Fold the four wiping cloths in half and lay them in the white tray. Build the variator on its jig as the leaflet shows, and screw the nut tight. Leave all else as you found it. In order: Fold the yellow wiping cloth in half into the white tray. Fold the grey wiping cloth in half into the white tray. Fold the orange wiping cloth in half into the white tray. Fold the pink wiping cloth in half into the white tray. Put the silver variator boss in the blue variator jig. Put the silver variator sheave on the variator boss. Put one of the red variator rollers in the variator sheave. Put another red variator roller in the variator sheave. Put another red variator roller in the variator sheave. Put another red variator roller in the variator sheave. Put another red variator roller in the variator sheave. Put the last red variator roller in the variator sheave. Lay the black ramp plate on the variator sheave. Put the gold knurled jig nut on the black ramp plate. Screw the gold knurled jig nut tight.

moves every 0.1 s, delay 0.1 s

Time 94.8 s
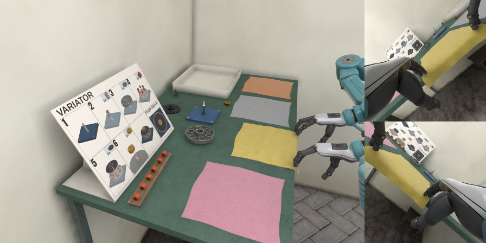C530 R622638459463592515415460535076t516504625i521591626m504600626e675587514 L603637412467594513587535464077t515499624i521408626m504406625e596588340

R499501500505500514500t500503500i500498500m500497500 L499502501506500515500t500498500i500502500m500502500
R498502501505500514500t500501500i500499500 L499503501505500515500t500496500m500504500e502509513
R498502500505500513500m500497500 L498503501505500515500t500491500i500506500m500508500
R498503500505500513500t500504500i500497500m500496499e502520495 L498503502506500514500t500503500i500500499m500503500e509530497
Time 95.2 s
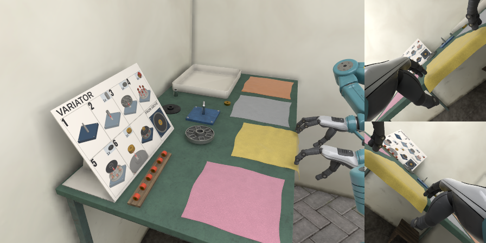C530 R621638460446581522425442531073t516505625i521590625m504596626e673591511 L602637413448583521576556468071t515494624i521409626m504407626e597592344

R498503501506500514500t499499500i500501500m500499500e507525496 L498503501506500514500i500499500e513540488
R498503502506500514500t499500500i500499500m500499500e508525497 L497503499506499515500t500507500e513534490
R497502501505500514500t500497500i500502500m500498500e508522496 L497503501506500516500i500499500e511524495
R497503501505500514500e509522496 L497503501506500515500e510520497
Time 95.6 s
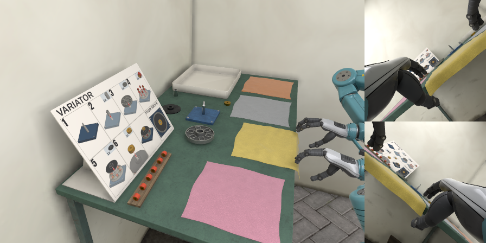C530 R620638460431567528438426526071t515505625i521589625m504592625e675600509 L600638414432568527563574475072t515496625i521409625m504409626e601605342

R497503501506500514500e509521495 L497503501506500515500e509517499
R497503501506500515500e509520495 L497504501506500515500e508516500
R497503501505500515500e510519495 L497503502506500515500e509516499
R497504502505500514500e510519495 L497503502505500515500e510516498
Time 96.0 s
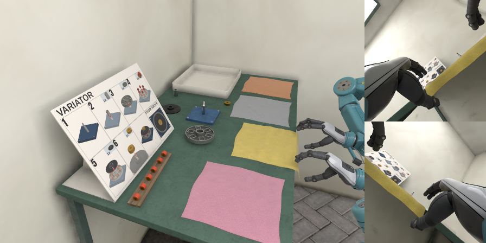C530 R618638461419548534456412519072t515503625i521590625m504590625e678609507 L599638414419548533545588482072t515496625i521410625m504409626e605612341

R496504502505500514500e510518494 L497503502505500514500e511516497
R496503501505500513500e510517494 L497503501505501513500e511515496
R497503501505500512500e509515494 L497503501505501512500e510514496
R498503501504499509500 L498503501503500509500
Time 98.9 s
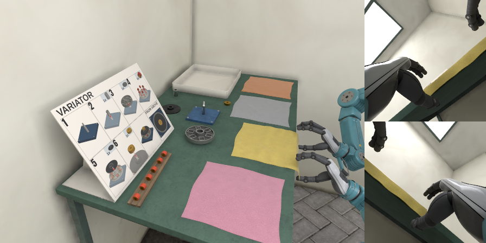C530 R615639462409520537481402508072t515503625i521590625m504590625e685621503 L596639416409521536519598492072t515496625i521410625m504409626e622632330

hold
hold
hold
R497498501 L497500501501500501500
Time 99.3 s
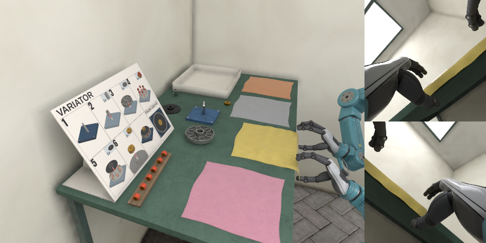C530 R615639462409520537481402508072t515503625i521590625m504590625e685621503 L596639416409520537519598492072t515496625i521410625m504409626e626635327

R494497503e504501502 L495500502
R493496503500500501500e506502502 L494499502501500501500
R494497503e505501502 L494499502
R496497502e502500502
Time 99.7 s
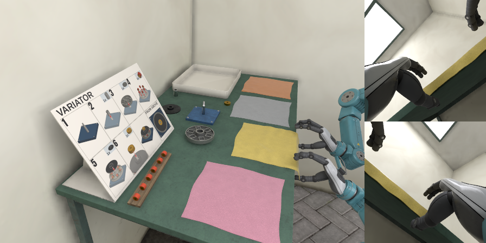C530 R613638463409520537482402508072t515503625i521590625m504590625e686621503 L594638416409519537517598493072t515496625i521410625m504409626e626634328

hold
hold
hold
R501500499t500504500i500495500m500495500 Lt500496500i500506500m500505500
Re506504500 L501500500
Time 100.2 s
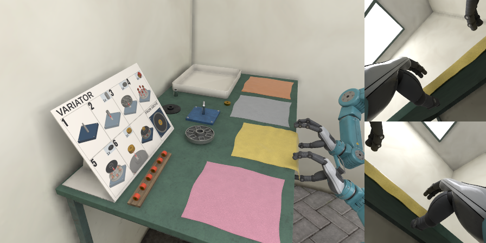C530 R612638463409519537482402508072t515503625i521590625m504590625e686621504 L594638417409519537517598493071t515496625i521410625m504409626e626634328

R502501499i500495500m500495500 L501500499t500496500i500506500m500505500
R502501499t500503500i500495500m500495500e508505500 L502500499t500496500i500506500m500505500
R502500499t500503500i500495500m500495500e508505500 L502500499t500496500i500505500m500505500
Rt500504500i500495500m500495500e508504500 Li500505500m500505500
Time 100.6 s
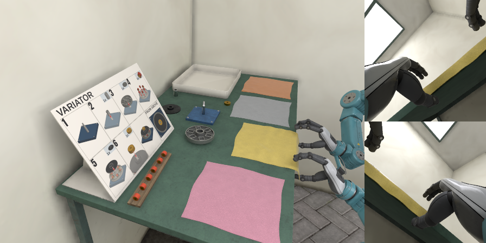C530 R613638463409519537482402508061t515507625i521584625m504583625e689623503 L594638416409519537517598493059t515492625i521418625m504416626e626634328

R502500500i500495500m500495500 L502500499t500496500i500505500m500505500
R502500500501500500500t500504500i500495500m500495500e507504501 Lt500496500i500505500m500505500
R502500499t500504500i500495500m500495500 L502501499t500496500i500505500m500506500
R502500499t500504500i500495500m500495500 L502500500t500496500i500505500m500506500
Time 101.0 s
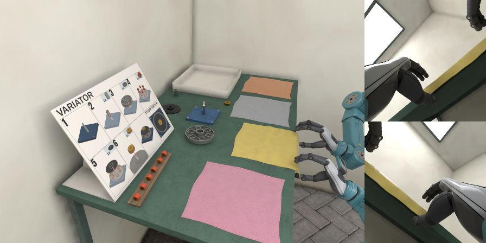C530 R614638463409519537482402507051t516512625i521577625m504577625e692625503 L595638416409519537517598493049t515487625i521424625m504422626e626634328

R502500499t500504500i500495500m500495500 L502500499t500496500i500504500m500506500
R502500499t500504500i500495500m500495500 L502500499t500495500i500504500m500506500
R502500499t500505500i500495500m500495500 L502500499t500495500i500504500m500506500
R502500499t500505500i500495500m500495500 L502500500t500495500i500504500m500506500
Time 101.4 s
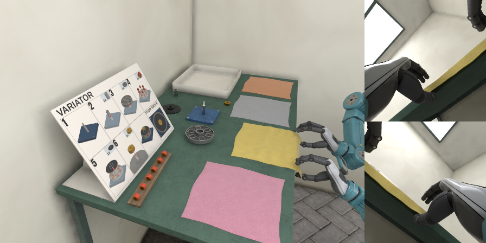C530 R615638462409519537482402507040t516516625i521571625m504571625e692625503 L596638416409519537517598493038t515482625i521429625m504430626e626635328

R502500499t500505500i500495500m500495500 L502500500t500495500i500504500m500506500
R502500499t500505500i500495500m500495500 L502500499t500495500i500504500m500506500
Rt500506500i500495500m500495500 L502500499t500495500i500504500m500506500
R502500500t500506500i500495500m500495500e506503500 L502500499t500494500i500504500m500506500
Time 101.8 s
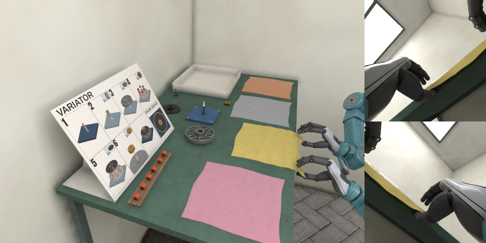C530 R616638462409519537482402507028t516522625i521565625m504565625e693626503 L597638415409519537517598493026t516477625i521434625m504437626e627635327

R501500500t499506500i500495500m500495500e508505499 L501500500t500494500i500504500m500506500
R500501500t499506500i500495500m500495500e507504499 Lt500494499i500505500m500506499
R499501500t500506500i500495500m500495500 L498500501t500494499i500505500m500506499
R499501501t500506500i500494500m500495500 Lt499495500i500505500m500506500
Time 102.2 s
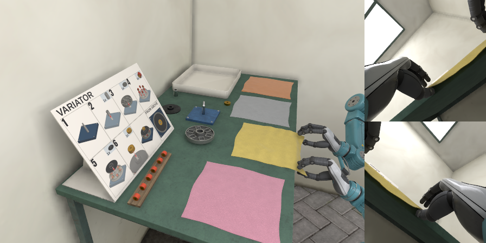C530 R616638462409519537482402507015t515529625i521560626m504559625e695627503 L597638415409519537517598493013t516470624i521439625m504444625e627635327

R498501501t500506500i500494500m500495500 Li500505500
Rt500506500i500494500m500495500 L499500500t500497500i500505500m500505500
R499500500t500506500i500494500m500495500 Lt500495500i500505500m500505500
R499500500t500506500i500494499m500495500 L498500500t500495500i500505500
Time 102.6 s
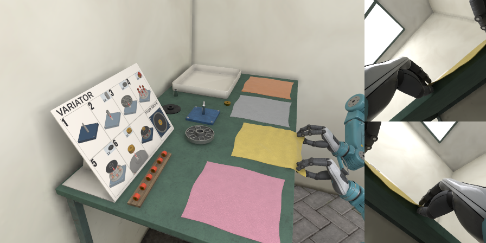C530 R615638462409519537482402507002t515536625i521553626m504553625e695627503 L597638415409519537517598493003t515466624i521445626m504450626e627635327

Rt500506499i500494498m500495499 Lt500495500i500505500
Rt500508499m500495499 Lt500494500i500506499m500502499
Rt500508498i500494498m500497499 Lt500493499
Rt501514495i499490496m500496497 Lt500492499i500503499
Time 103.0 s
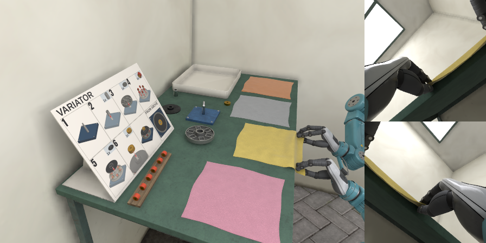C530 R615638462409519537482402507000t515537626i521552626m504550626e695627503 L596638415409518537517598493000t515463625i522448626m504452626e627634327

Rt501520492i498486494m500494496 Lt500491497i499507498m500504498
Ri498486494 Lt501485495i498511496m501506497
Lt501480492i498514494m501508496
hold
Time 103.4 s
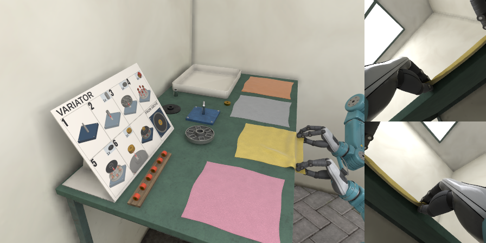C530 R615638462409519537482402507000t516539625i522550626m504549625e695627503 L596638415409519537517598493000t516461625i521449626m504453626e627634327

hold
hold
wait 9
R500495500499499499500 L500495501499500499500
R499490500499499497500 L499490501499500497500
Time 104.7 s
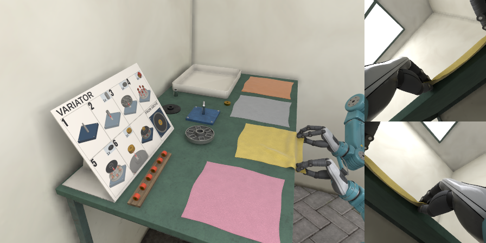C530 R615638462409519537482402507000t516539625i523550626m504549625e695627503 L596638415409519537517598493000t516461625i522449626m504454625e627634327

R497483501498500495500 L497483501498500495500
R496477502497500494500 L496477501497500494500
R496472502497500493500 L495472501497500493500
R494470502497500492500e495486511 L494470502497500491500e488491500
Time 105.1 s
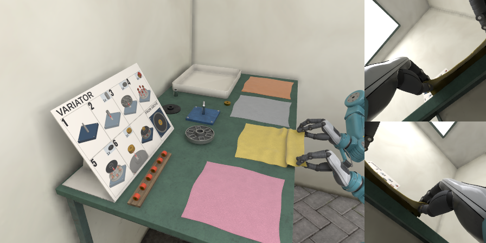C530 R614630462411528536475404511000t516539625i523550626m504549625e695624506 L595630416411527536525596490000t516461625i522449626m504454625e625633326

R491469503497500492500e491484510 L492469503497500491500e486490503
R489470504497500491500e490483509 L489469504497500491500e486490505
R488470505497500491500e490483507 L487470505497500491500e486489508
R486470506496500491500e488482506 L486470506496500491500
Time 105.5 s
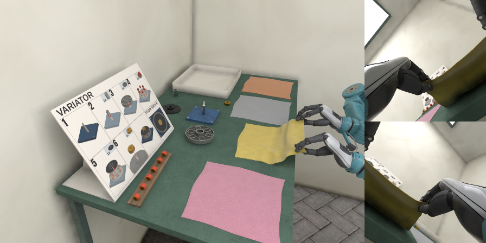C530 R610618464415541534462409515000t516540625i523550626m504549625e692618510 L591618417415541534538591485000t516461625i522449626m504454625e620629327

R485471506496500492500e487481505 L485471506496500492500
R484471506497500492500e486480504 L484471506497500492500
R483471506497500491500e485480504 L484471506497500491500
R483471507496500491500e485479503 L484472507497500491500
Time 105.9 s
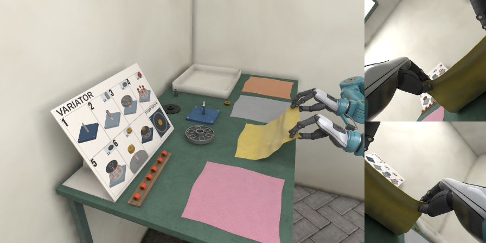C530 R604606467421553532451415520000t516540625i523550626m504549625e687610512 L585606420421553532549585480000t516461625i522449626m504454625e613623332

R484472506496500492500e485478502 L484472507497500492500
R485472506497500492500 L484471506497500492500
R485472506497500492500 L484471505497500492500t501482493
R484471506497500493500 L484472506497500493500
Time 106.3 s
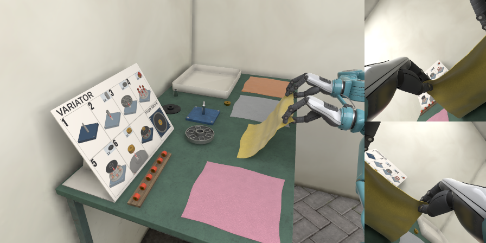C530 R597594469428564529441423524000t516540625i523550626m504549625e680601513 L578594423428564529559577476000t516461625i522449626m504454625e607615339

R484471506497500493500 L484472506497500493500
R484471506497500493500e487476498 L485472506498500493500e488475516
R485472506497500493500e488475497 L485471506498500493500
R485472507497500493500 L484471506497500493500
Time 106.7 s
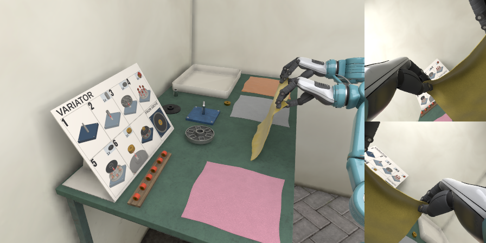C530 R591582472436572526433431528000t516540625i523550626m504549625e674591512 L572582425436572526567569473000t516461625i522449626m504454625e601606347

R484472506498500493500 L484472506497500493500
R484473506498500494500 L484473506498500493500
R486475505498500495500 L485475505499500494500
R488478505498500495500 L488479505499500496500
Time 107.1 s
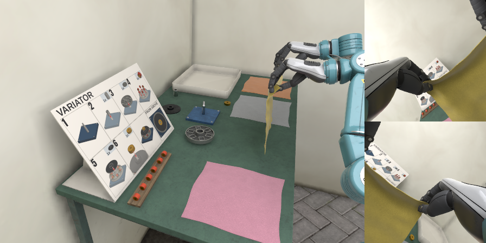C530 R584571474443579523427439530000t515540625i523551626m504549625e669582509 L565571428444580523574561470000t516461625i522449626m504454625e598595354

R490483504498500497500 L491484504499500497500
R493489503499499498500 L493489502499500498500
R497494502 L496494501
R499498500500500500500
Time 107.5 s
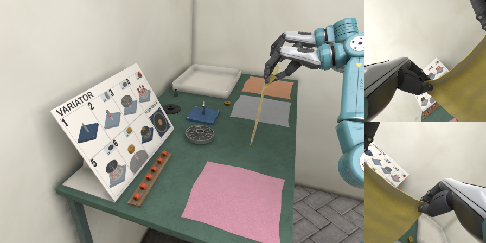C530 R581565476447583521423444531000t515540625i523551626m504549625e666576507 L562565429447582521576557469000t516461625i522449626m504454625e597588358

hold
R500500500
hold
hold
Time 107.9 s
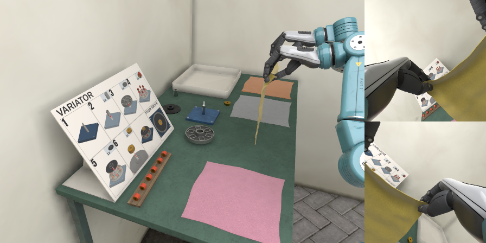C530 R581564476447582521424443531000t515540625i523551626m504549625e666576507 L562564430447582521576557469000t516461625i522449626m504454625e597588358

hold
hold
hold
hold
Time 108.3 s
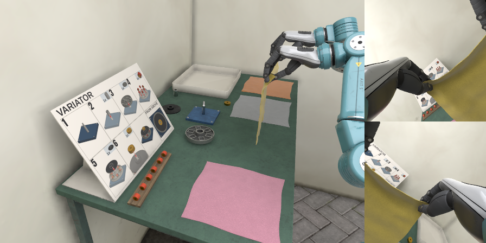C530 R581564476447582521424443531000t515540625i523551626m504549625e666576507 L562565430447582521576557469000t516461625i522449626m504454625e597588358

L500500500500500499500
hold
hold
hold
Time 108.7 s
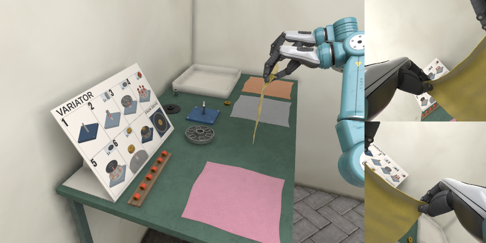C530 R581564476447582521424443531000t515540625i523551626m504549625e666576507 L562565430448583521577556469000t516461625i522449626m504454625e597588358

hold
hold
hold
hold
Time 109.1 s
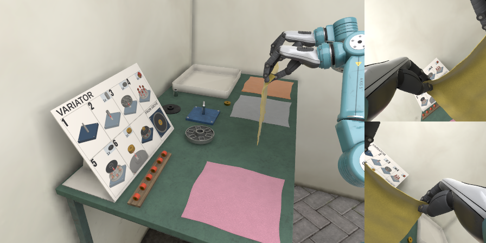C530 R581564476447582521424443531000t515540625i523551626m504549625e666576507 L562565430448583521577556469000t516461625i522449626m504454625e597588358

hold
hold
hold
hold
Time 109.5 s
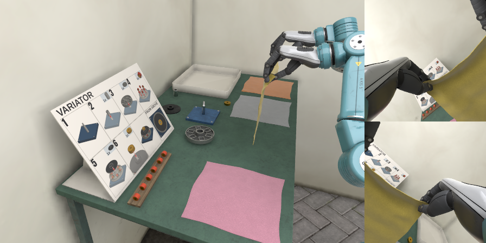C530 R581564476447582521424443531000t515540625i523551626m504549625e666576507 L562565430448583521577556469000t516461625i522449626m504454625e597588358

hold
hold
hold
hold
